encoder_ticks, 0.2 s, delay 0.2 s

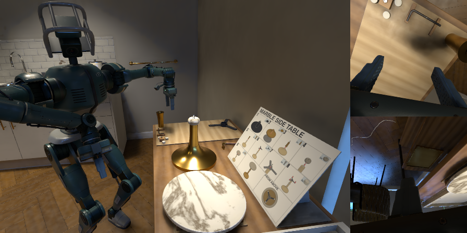R joints 105 43 -127 129 -134 75 -64, 444 -205 122, 55 -18 -82, 32 95 0, 0. L joints 96 96 -91 126 92 -94 85, 309 406 195, 1 0 -100, -82 57 0, 78. Torso joints 329. Base. Camera 1005 -531 559, -54 77 -35, 82 56 -4
3243,2535,603,3512,525,2897,1322,0,3138,3138,1008,3482,3091,984,3019,78,329,0,0,2048

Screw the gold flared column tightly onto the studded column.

3244,2535,603,3512,525,2897,1322,0,3101,3300,998,3560,3061,1021,2935,78,328,0,0,2048
